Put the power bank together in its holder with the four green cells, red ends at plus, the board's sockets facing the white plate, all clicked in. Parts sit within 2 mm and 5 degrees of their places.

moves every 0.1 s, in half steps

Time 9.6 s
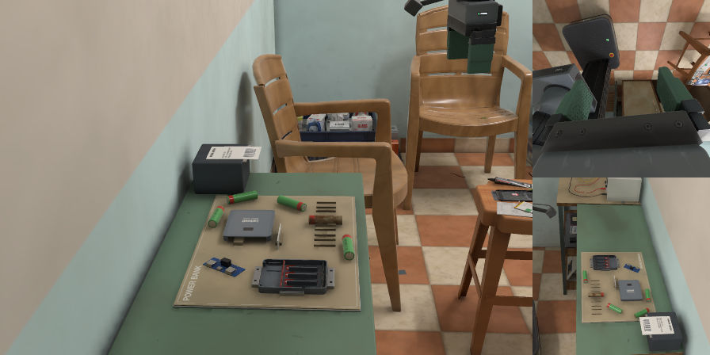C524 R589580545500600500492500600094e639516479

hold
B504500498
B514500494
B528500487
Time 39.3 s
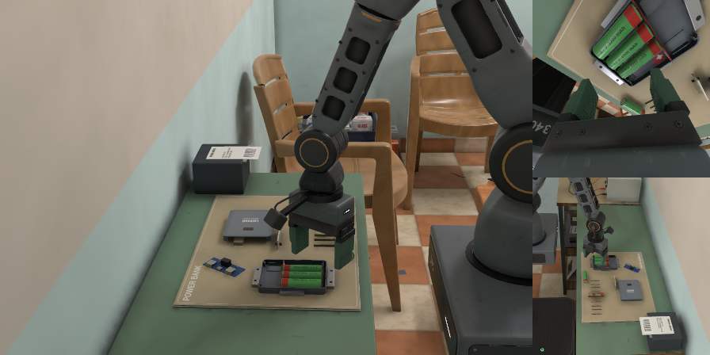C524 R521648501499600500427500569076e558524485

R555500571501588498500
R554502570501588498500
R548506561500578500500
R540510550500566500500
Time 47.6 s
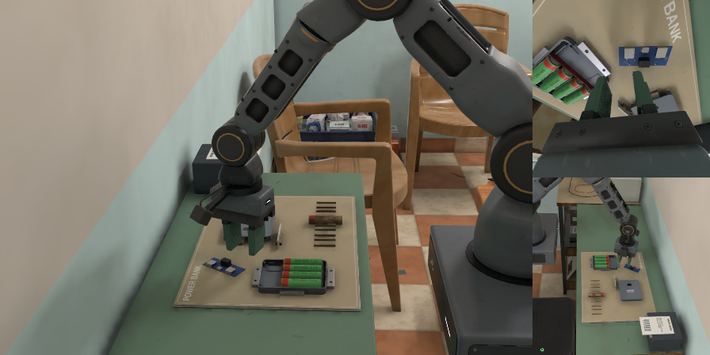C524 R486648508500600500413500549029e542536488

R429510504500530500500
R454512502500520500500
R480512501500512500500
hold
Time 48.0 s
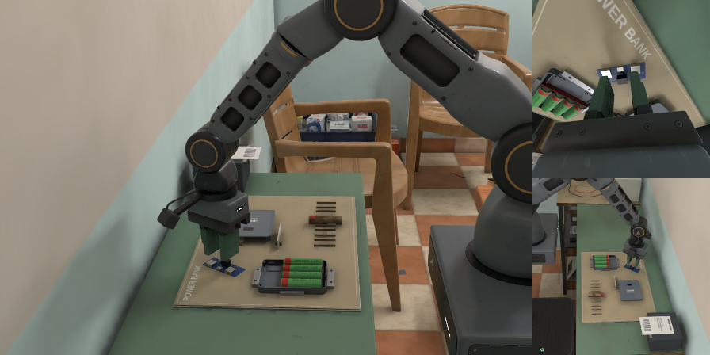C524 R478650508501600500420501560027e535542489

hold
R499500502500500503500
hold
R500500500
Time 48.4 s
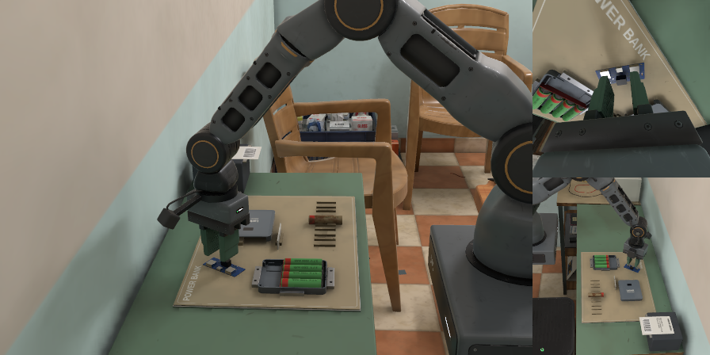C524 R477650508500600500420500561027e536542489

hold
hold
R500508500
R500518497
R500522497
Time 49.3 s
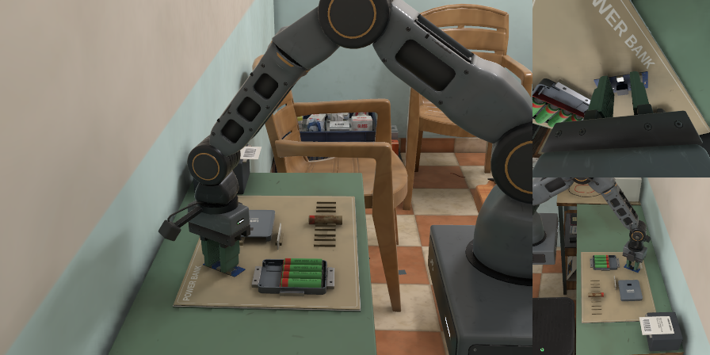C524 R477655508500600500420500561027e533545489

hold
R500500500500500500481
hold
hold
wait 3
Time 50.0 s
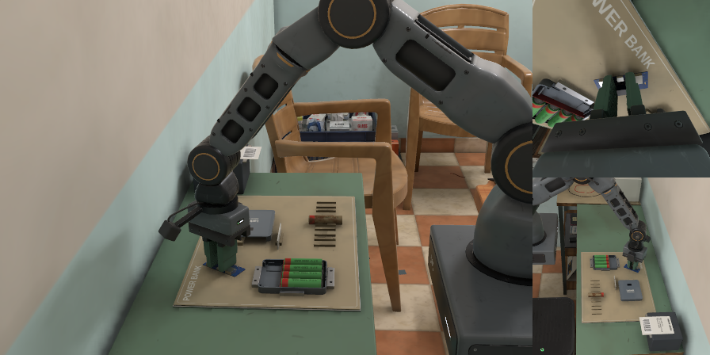C524 R477655508500600500420500561016e533545489

hold
hold
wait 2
R500480500
R503462500500504500500
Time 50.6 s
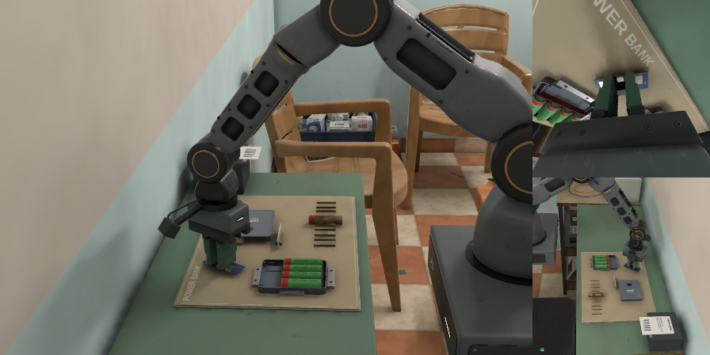C524 R477653508500600500421500561015e534544489

R513458495500522500500
R529468486498546499500
R545480478498564499500
R557492471500572500500
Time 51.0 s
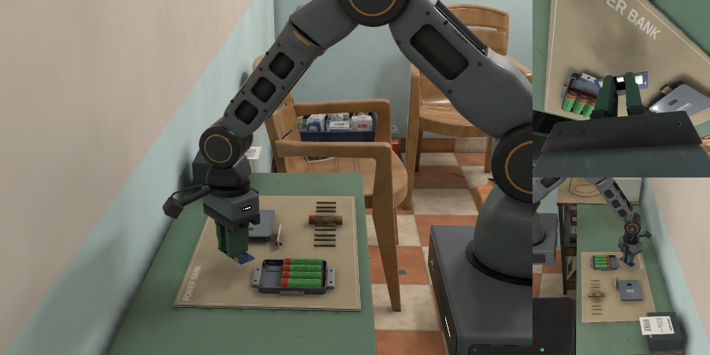C524 R485647505500600500447500585015e540537487

R561498469500574500500
R561502469500576500500
R552512475500570500500
R540522482500556500500
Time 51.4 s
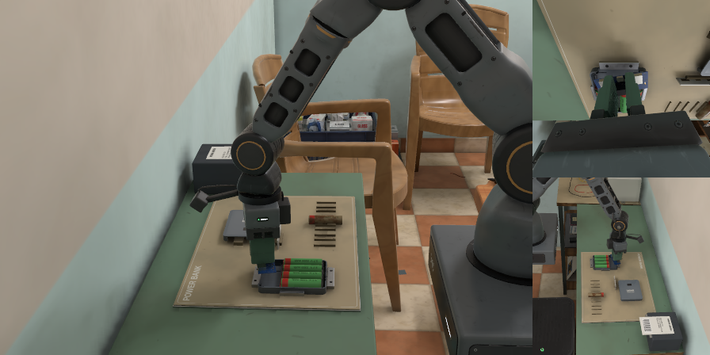C524 R496649499499600500496500600015e545532484

R521522491498538499500
R510514497498522499500
R502506501
R500502500500502500500
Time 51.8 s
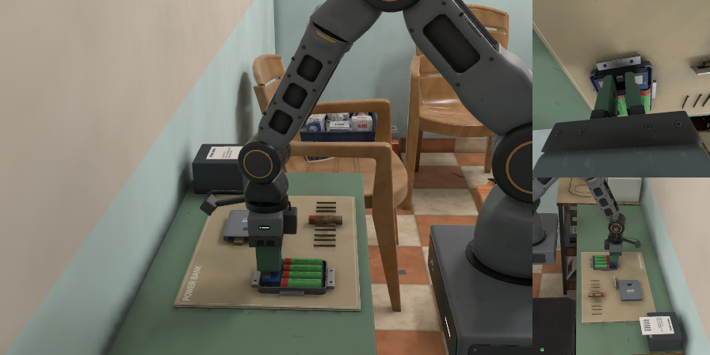C524 R498651498500600500510500599015e545532484

hold
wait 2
R500502500
R500504500
R500506500
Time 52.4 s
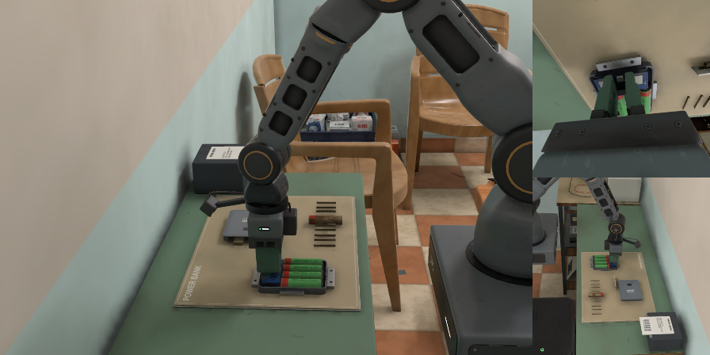C524 R498652498500600500510500600015e544532484

R500508500
R500510500
R500510500
hold
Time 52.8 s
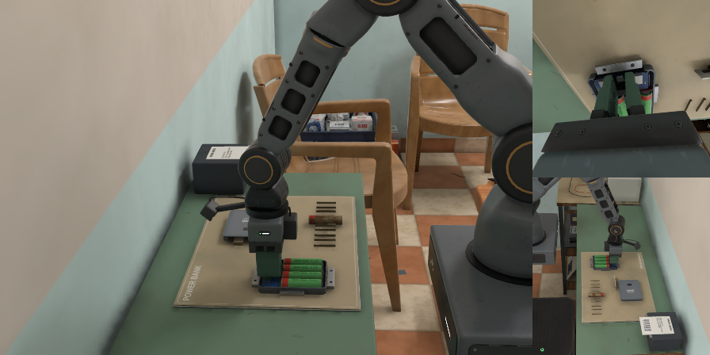C524 R498654498500600500510500600015e543534485

R500502500
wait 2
R500506500
R500512500
R500518500
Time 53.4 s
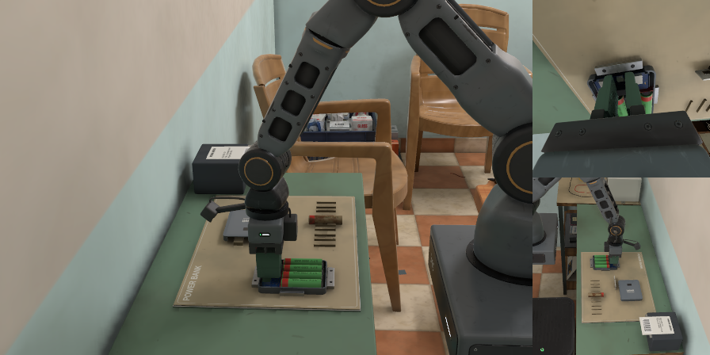C524 R498654498500600500510500600015e543534485

R500522500
R500522500
hold
R501512498
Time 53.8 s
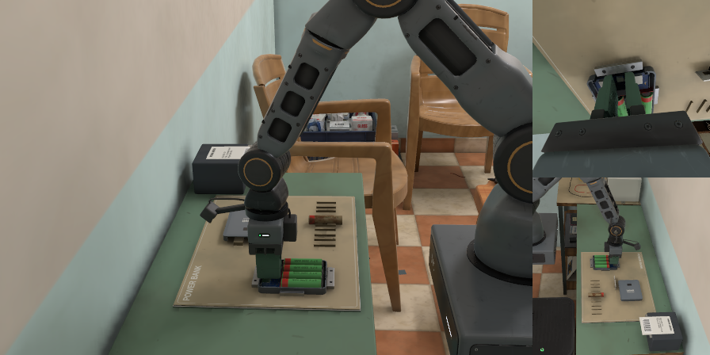C524 R498655498500600500510500600015e542534485

R501502498
R500498500
R500494500
hold
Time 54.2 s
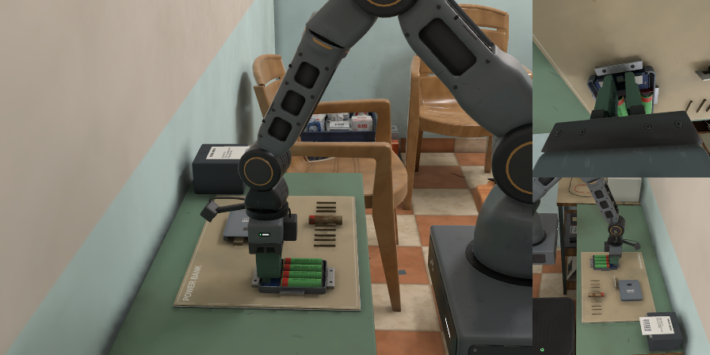C524 R498654498500600500510500600015e543534485

hold
hold
R501502498
R501504498500500500510
R500504500501500498509
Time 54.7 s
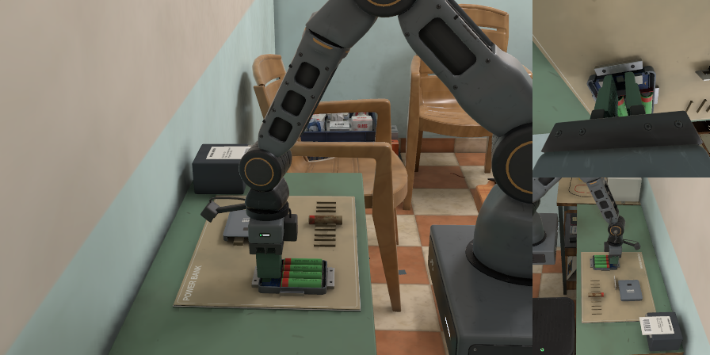C524 R498655498500600500510500600015e543534485

hold
R500500500500500500500
hold
hold
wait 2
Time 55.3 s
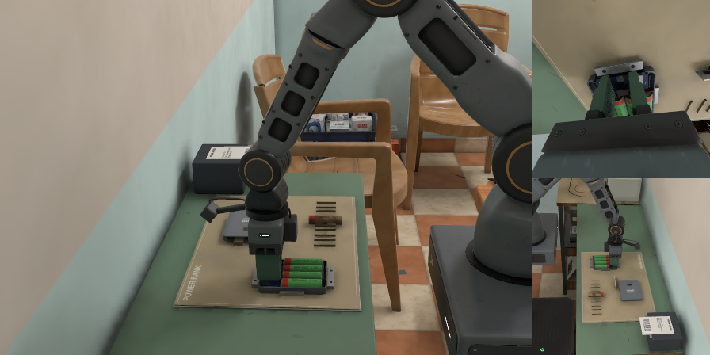C524 R498655498500600500510500600024e543534485

R500486500
R500472503500496500485
R503466517500472500500
R505472535500444500500
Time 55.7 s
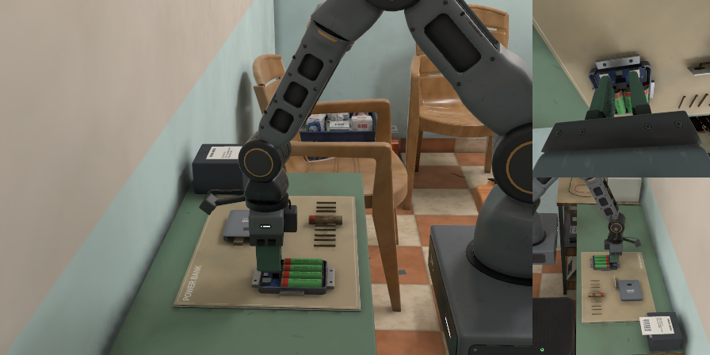C524 R498650500500600500502500600024e546532484

R508484555500424500500
R509494567500414500500
R511500574500406500500
R511500574501406498500
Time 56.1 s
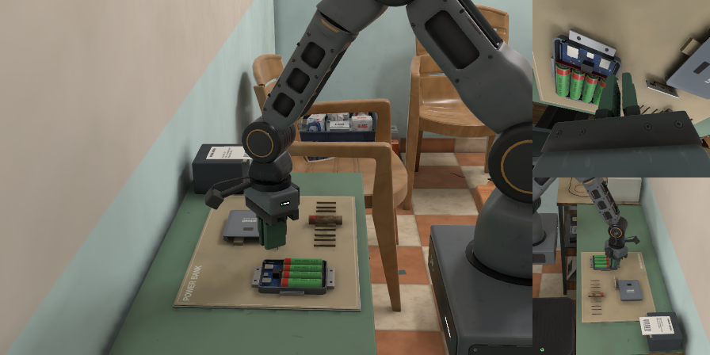C524 R500648513500600499445500583008e548532491

R511500574501406498500
R511502571500408500500
R510506563500418500500
R508508552502430501500
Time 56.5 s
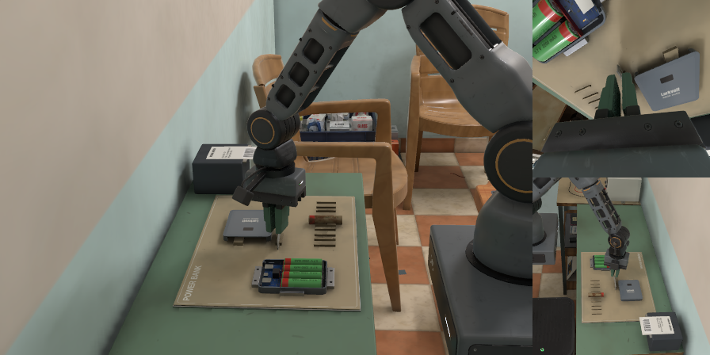C524 R502648528500600499406500533008e549534498

R504512532503452500500
R502512514501472498500
R500506503500488500500
hold
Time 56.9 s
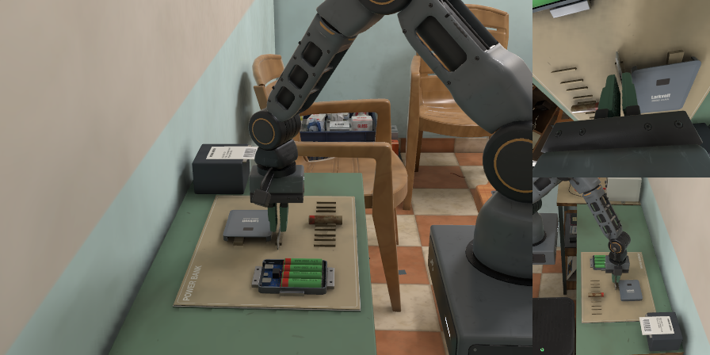C524 R503650532500600500400500509008e548536501

R500500500
hold
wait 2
R500506500
R500514500500502500500
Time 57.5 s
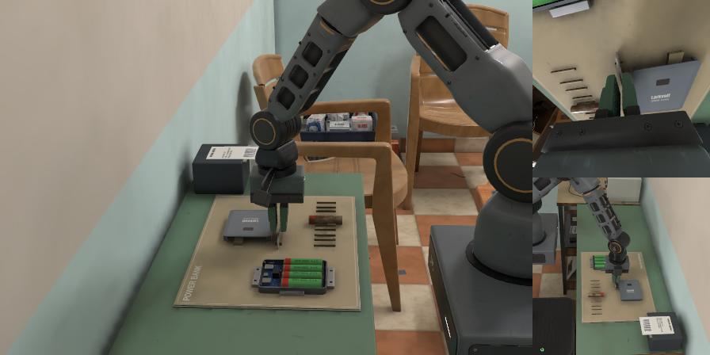C524 R503650532500600500400500509008e548536501

R500518500
R500516500
R500512500
R500508500
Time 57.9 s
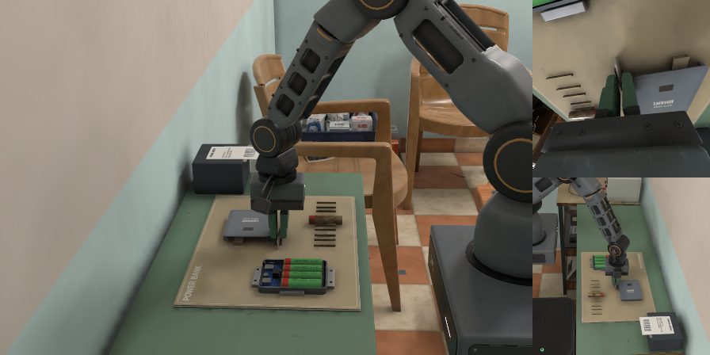C524 R503654532500600500400500510008e546538502

hold
hold
R500500500500500500493
hold
hold
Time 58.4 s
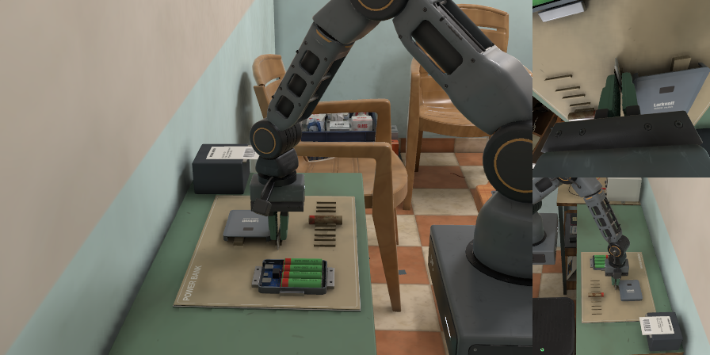C524 R503655532500600500400500510004e546538502

hold
hold
hold
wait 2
R500480500
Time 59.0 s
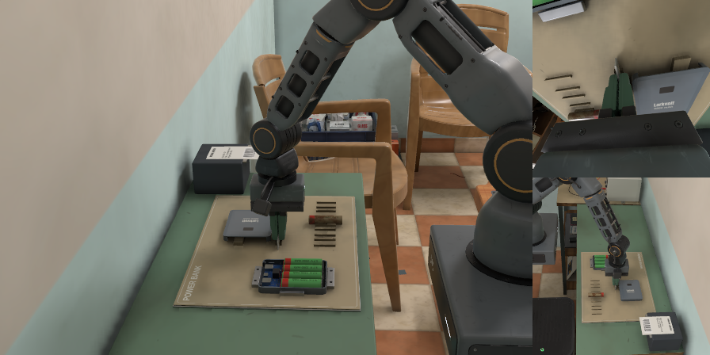C524 R503655532500600500400500510001e546538502

R498462496
R494458477
R489468453
R482482429
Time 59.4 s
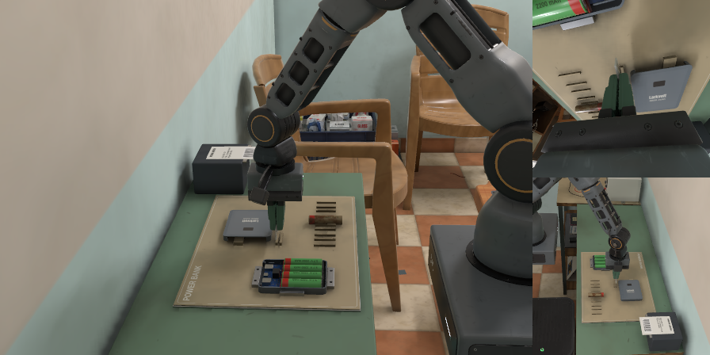C524 R502648529500600500400500510001e549534497

R477492411
R476498402
R476502405
R480512417
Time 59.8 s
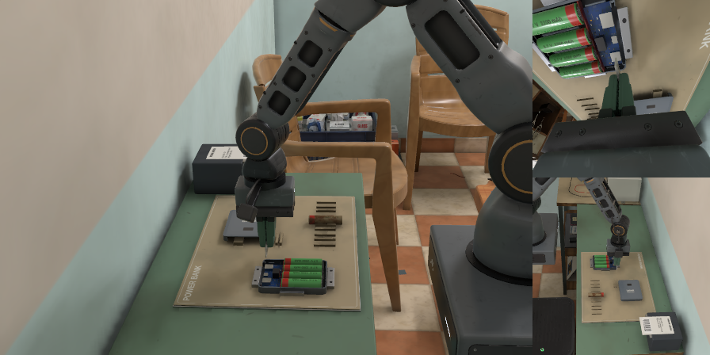C524 R498646510500600500401500510001e547531488

R483520437
R490522461
R496518485
hold
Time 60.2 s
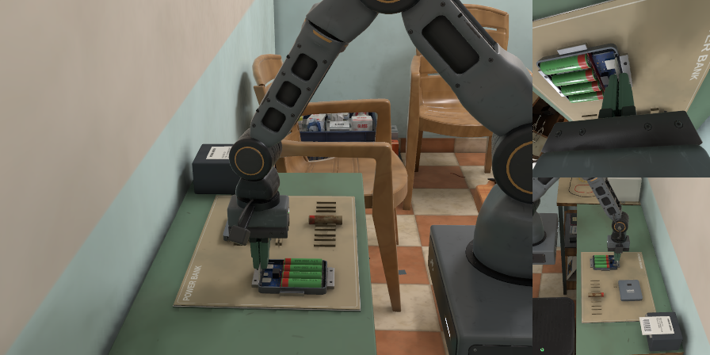C524 R495650499500600500401500510001e544533484

R500504500
hold
hold
R499502502
R500504500500498500500
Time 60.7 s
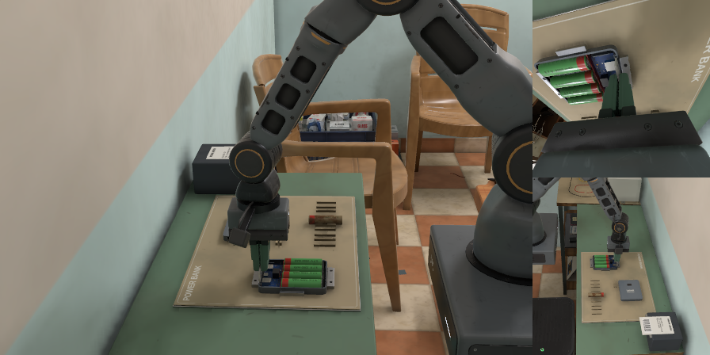C524 R495651499500600500400500510001e543533484

R500504500
R500506500
R500508500
R500510500
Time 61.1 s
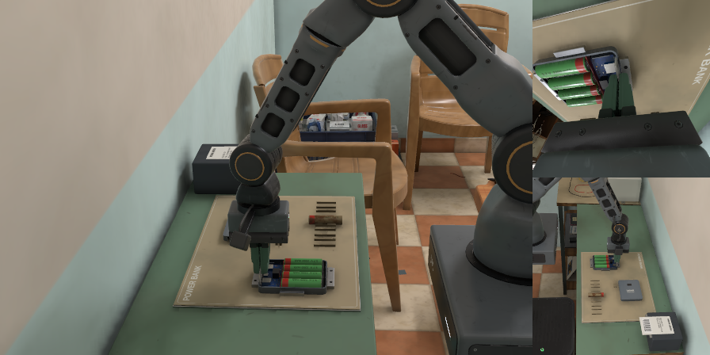C524 R495652499500600500400500509001e543534484

hold
hold
hold
R500506500
R500514500
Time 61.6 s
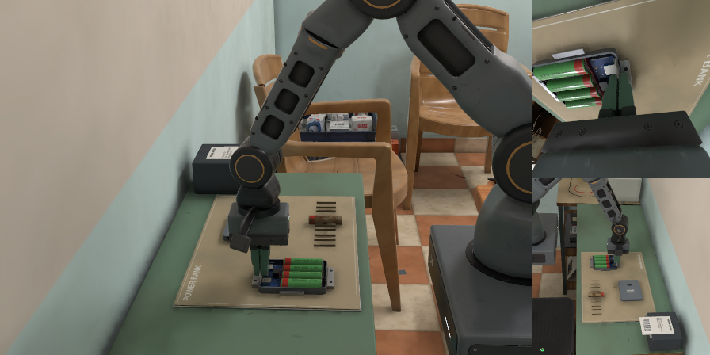C524 R495653499500600500400500509001e542535485

R500516500
R500518500
hold
hold
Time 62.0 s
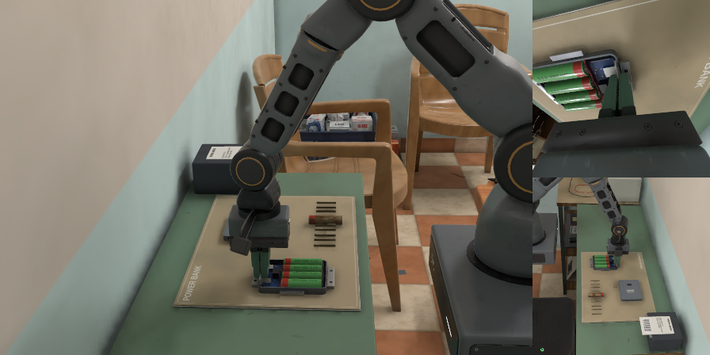C524 R495654499500600500400500509001e541535485

R500510500
R500504500
R500498500
R500496500
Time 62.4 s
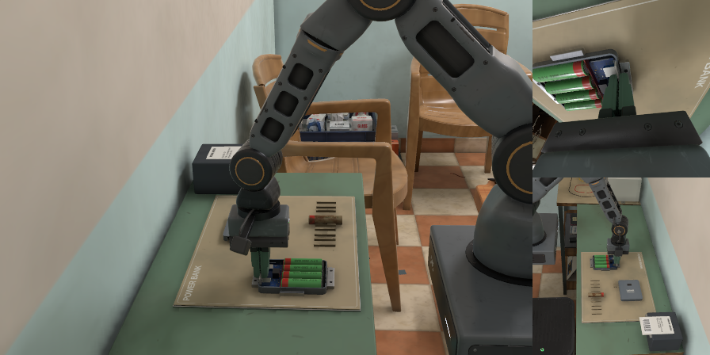C524 R495654499500600500400500509001e541535485

hold
R500496500
hold
hold
R500502500
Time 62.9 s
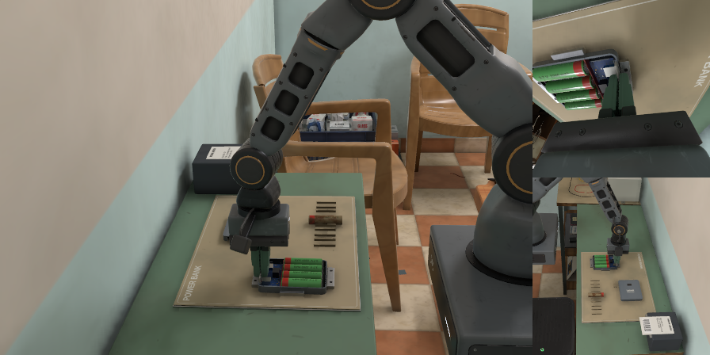C524 R495654499500600500400500509001e542535485

R500504500
hold
R500502500
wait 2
R500502500500500500510
R500502500500500500509
hold
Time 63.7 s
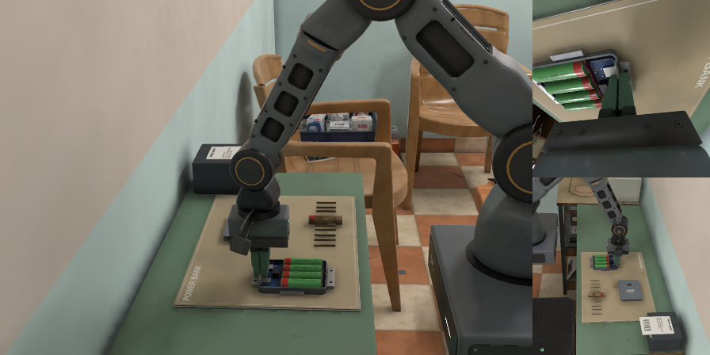C524 R495654499500600500400500509001e541535485

hold
hold
hold
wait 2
R500486500
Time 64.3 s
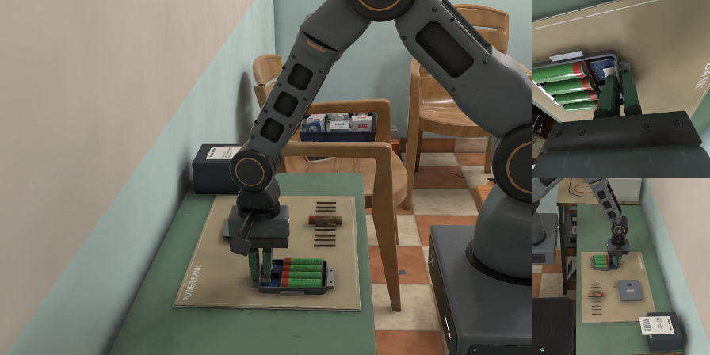C524 R495654499500600500400500509010e541535485

R499470504500500500540
R496466534500500500540
R492472567500500500540
R489484600500500500540
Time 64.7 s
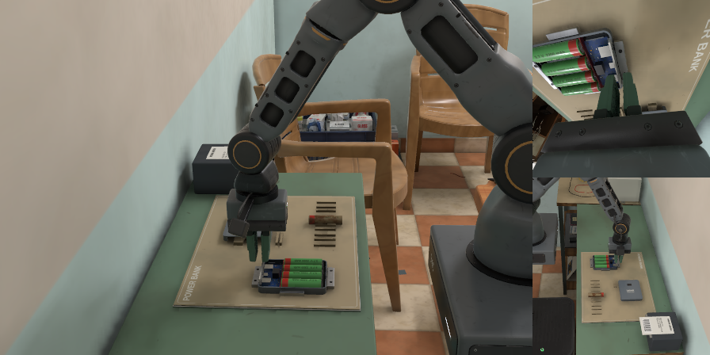C524 R494648505500600500400500509010e544533487

R486496617500500500540
R485502626500500500540
R485502626500500500540
R487502613501500498540
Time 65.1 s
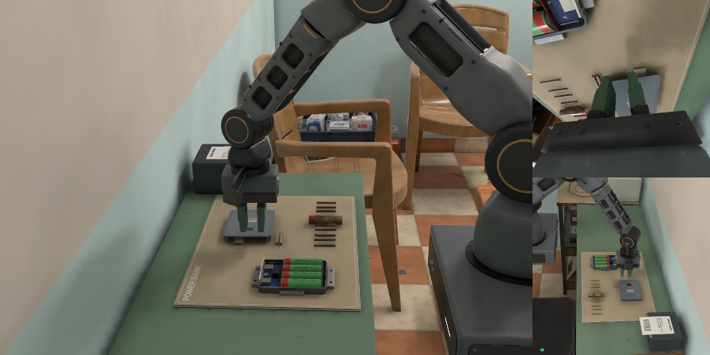C524 R490648531500600499400500509026e543539499

R488506594503500500540
R492512560502498501540
R498516528500500500540
R498510506500500500540
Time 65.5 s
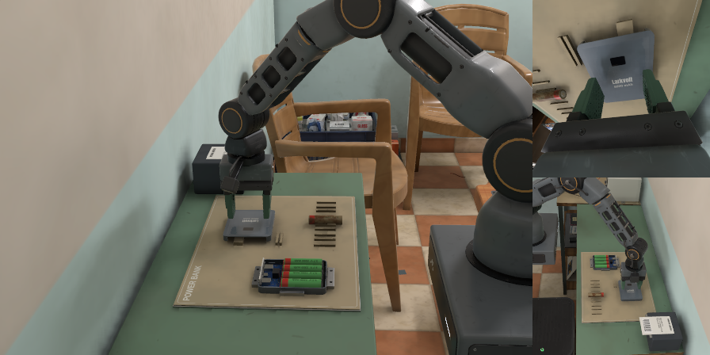C524 R489650544500600499400500509062e541546507

R497504500502500501532
hold
hold
R500500500
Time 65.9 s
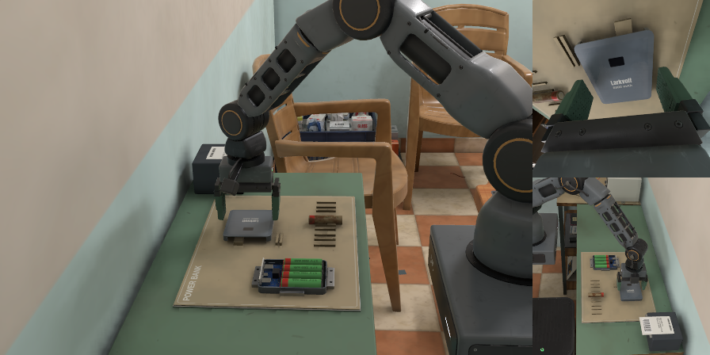C524 R489650545500600500400500509094e541546507

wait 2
R500502500
R503506500
R503512500
R500516500
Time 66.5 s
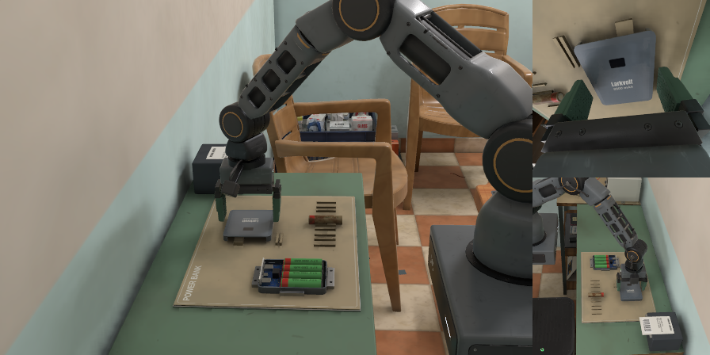C524 R489651545500600500400500509094e541547507

R500518500
R500518500
R500512500
R500508500
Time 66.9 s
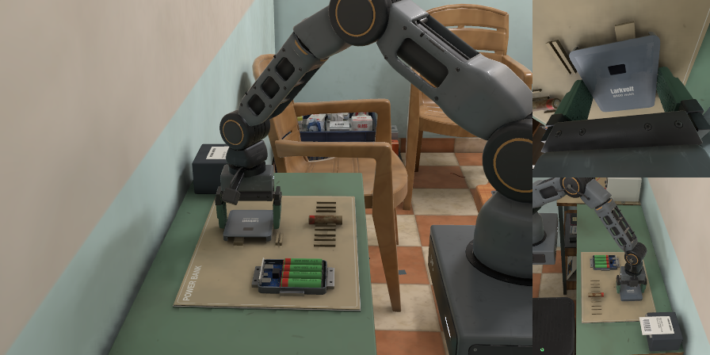C524 R489655545500600500400500509094e540549508

hold
hold
R500500500500500500486
hold
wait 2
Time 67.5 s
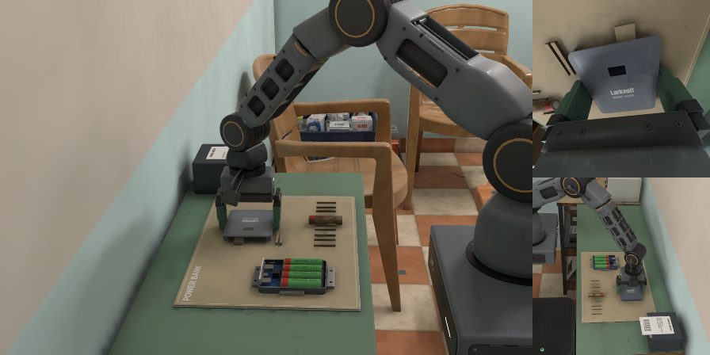C524 R489655545500600500400500509094e540549508

hold
hold
hold
hold
R500480500
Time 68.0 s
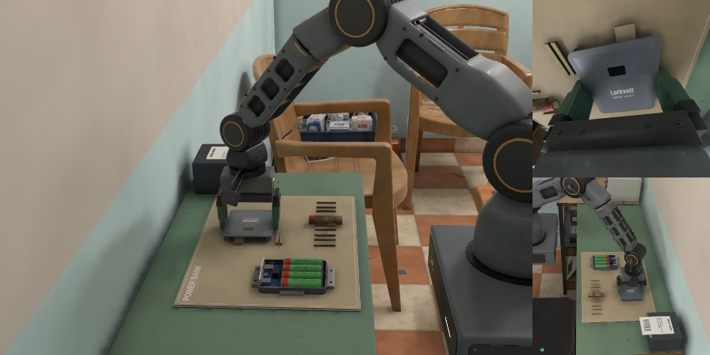C524 R489655545500600500400500509090e540549508

R501464496500504500500
R508458474500528500500
R520466448498556499500
R530480423500576500500
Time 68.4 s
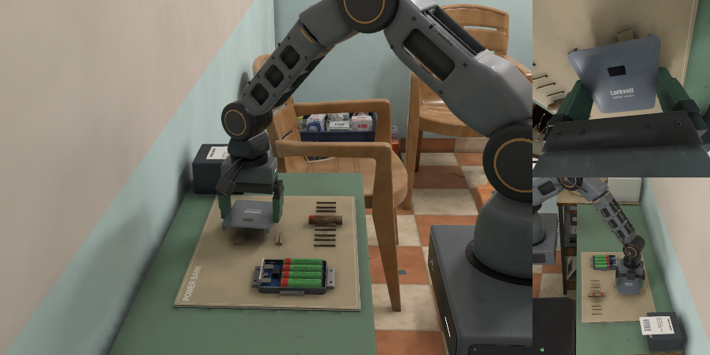C524 R490649541500600500403500522090e543542503

R537492409500586500500
R541500399498592499500
R541500397498594499500
R540500398498592499500
